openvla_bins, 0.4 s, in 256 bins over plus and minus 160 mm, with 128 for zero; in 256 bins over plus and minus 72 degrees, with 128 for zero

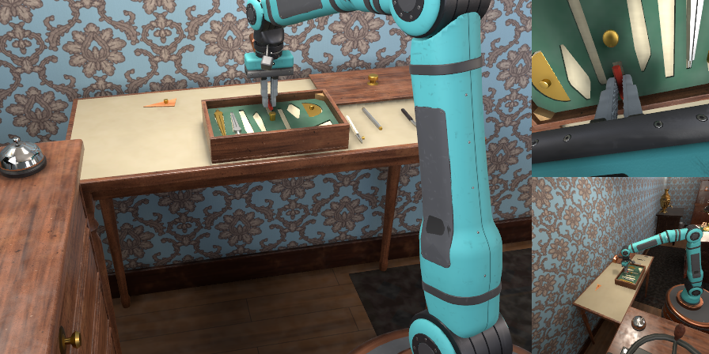R 8 -187 1468, 1 85 53, -98 11 -15, 9. Camera 688, -2 -85 -53

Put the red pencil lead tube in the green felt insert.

127 130 128 128 128 128 15
